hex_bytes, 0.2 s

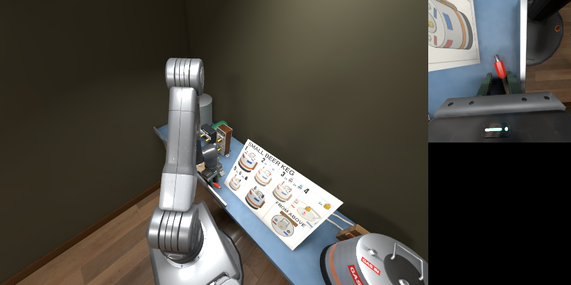R 3 752 415, 13 98 -16, -73 -2 -68, 32. Base. Camera 1528, 0 71 70, 100 0 0

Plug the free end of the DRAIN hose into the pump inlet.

84D84180F7CA8387F7B4C800800800
